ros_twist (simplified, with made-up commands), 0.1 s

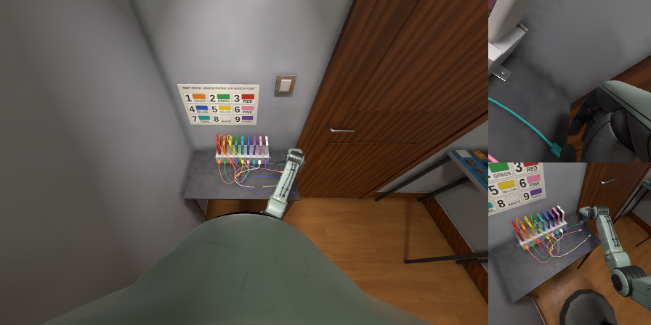R 685 -282 809, 1 -19 -98, 97 -23 6, 5, tips 22 39 128, 24 74 130, 8 53 89, -13 48 80. Base. Camera 103 2 1644, 58 1 -82, 2 -100 0

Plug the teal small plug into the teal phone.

twist: {linear: {x: 0.005, y: 0.002, z: -0.043}, angular: {x: 0.68, y: -0.06, z: 0.01}}
gripper: {position: 0.005}
thumb: {thumb_x: 0.000, thumb_y: 0.000, thumb_z: 0.000}
index: {index_x: 0.000, index_y: 0.000, index_z: 0.000}
middle: {middle_x: 0.000, middle_y: 0.000, middle_z: 0.000}
ring: {ring_x: 0.000, ring_y: 0.000, ring_z: 0.000}
cmd_vel: {linear: {x: 0.000, y: 0.000}, angular: {z: 0.00}}
